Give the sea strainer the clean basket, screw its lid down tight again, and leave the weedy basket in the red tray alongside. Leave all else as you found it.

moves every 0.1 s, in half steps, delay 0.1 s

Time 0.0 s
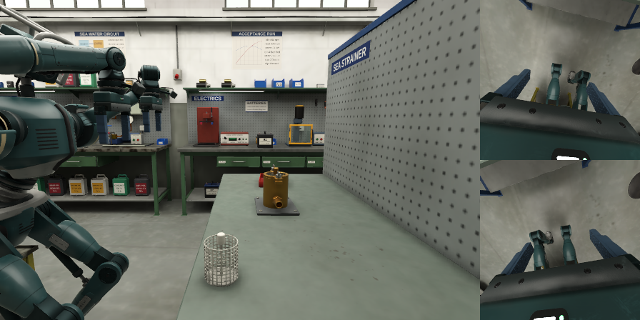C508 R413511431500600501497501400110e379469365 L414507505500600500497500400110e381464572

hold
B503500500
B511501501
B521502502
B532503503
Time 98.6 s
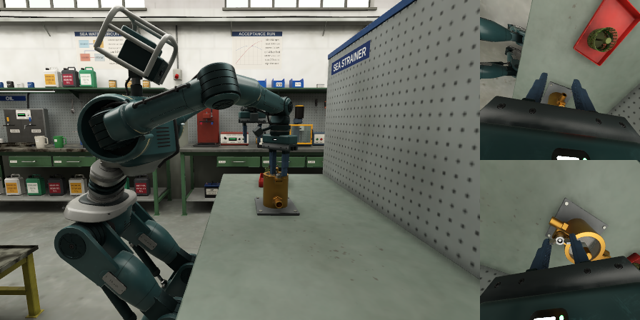C508 R532540458500600500439500579036e489477397 L513520526500600499598500519049e464469584

hold
hold
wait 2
R500500500500496500512
hold
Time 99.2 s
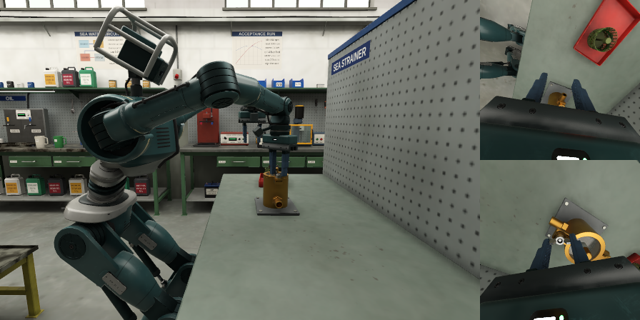C508 R532540458500600500432500573036e489477397 L513520526500600499598500519049e464469584

hold
hold
hold
R500492500
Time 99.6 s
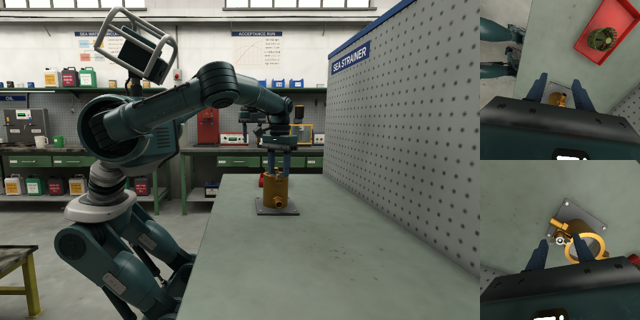C508 R532540458500600500431500572048e489477397 L513520526500600499598500519049e464469584

R500480500
R498464496
R497448493
R489446474
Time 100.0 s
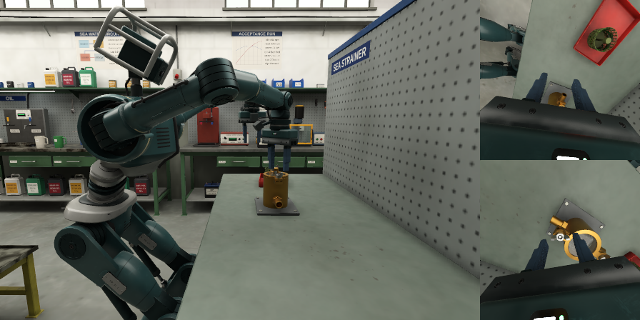C508 R532534458500600500431500572048e488475397 L513520526500600499598500519049e464469584

R475452450
R467464430
R462474420
R462480419
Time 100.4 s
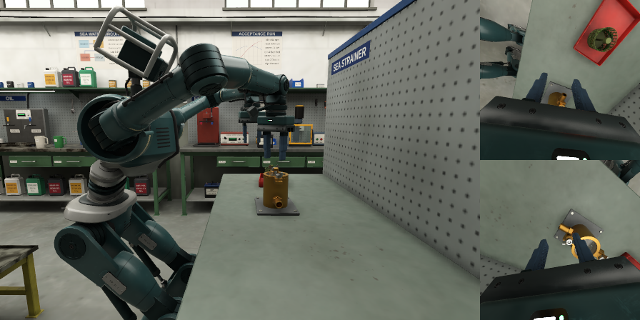C508 R526524446500600501431500572048e482471387 L513520526500600499598500519049e464469584

R462482420
R464484428
R471486439
R478490455
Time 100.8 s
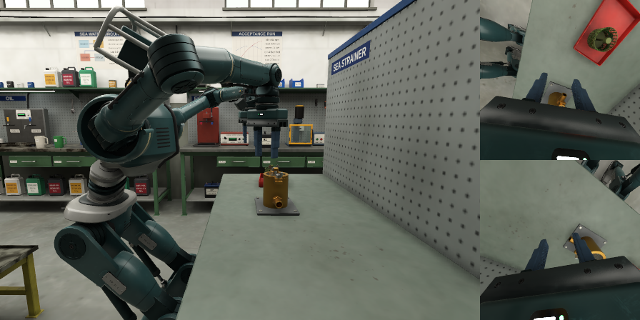C508 R518521429500600501431500572048e472471371 L513520526500600499598500519049e464469584

R485492472
R493496484
hold
hold
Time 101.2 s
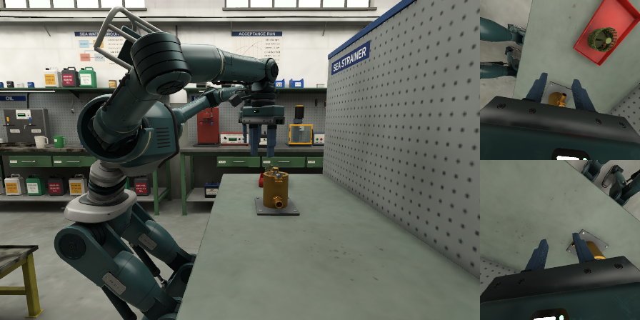C508 R515519423500600500431500572048e467472366 L513520526500600499598500519049e464469584

hold
hold
hold
hold
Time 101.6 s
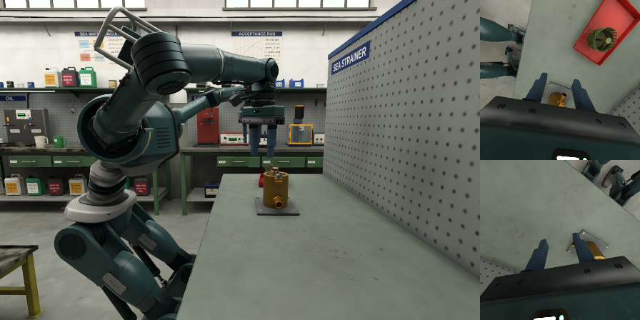C508 R515519423500600500431500572048e467472366 L513520526500600499598500519049e464469584

hold
hold
hold
hold
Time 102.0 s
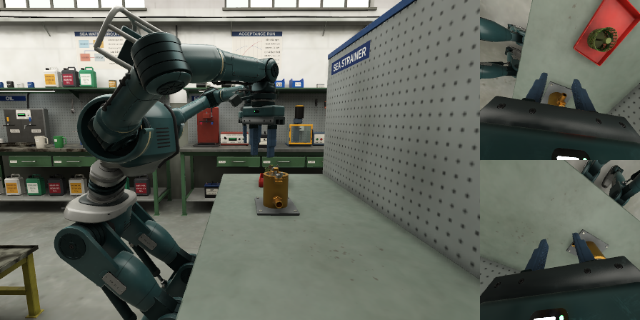C508 R515519423500600500431500572048e467472366 L513520526500600499598500519049e464469584

done
